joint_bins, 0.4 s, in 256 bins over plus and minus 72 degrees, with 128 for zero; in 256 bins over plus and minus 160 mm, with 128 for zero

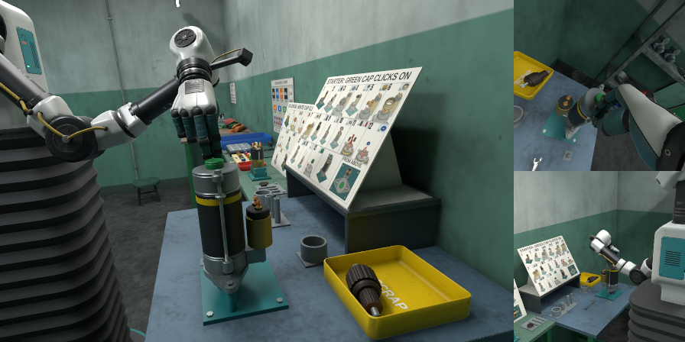R joints 34 9 85 -35 -113 77, 489 -406 252, 5 -4 -100, -13 -99 4, 1, tips 14 38 124, 24 53 125, 7 55 126, -10 42 56, -22 42 51. Torso joints 445. Base. Camera 461 -973 361, 18 95 -25, 98 -20 -7

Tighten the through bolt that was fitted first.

116 134 150 143 142 93 32 127 116 129 129 136 128 128 138 129 128 127 128 128 128 128 128 128 128 128
